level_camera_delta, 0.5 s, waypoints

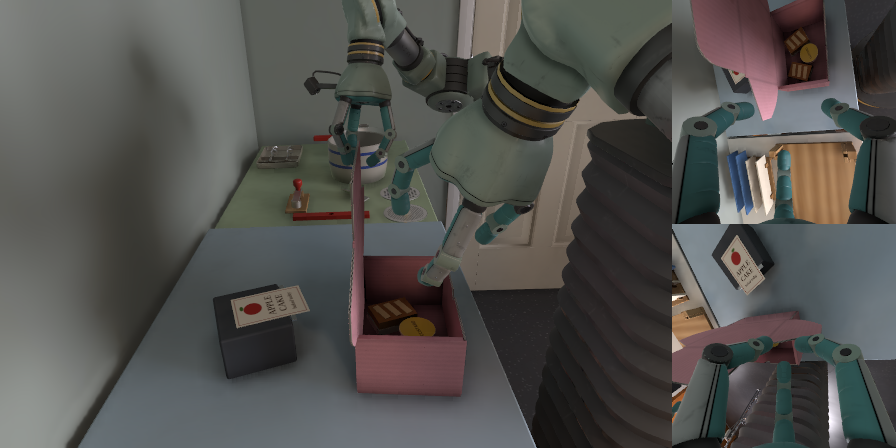R 26 241 734, -11 95 -29, 72 28 64, 29, tips 0 -23 146, 20 11 145, -19 11 145. L 89 212 394, -26 87 41, 95 15 29, 82, tips 0 55 147, 40 -23 147, -40 -23 147. Base. Camera 509, -2 44 90, 100 5 0

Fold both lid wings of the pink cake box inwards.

R498510497493488497504t500499501i502501501m497501501 L408538548490532479461t500480500i481511500m519511500 B500500500
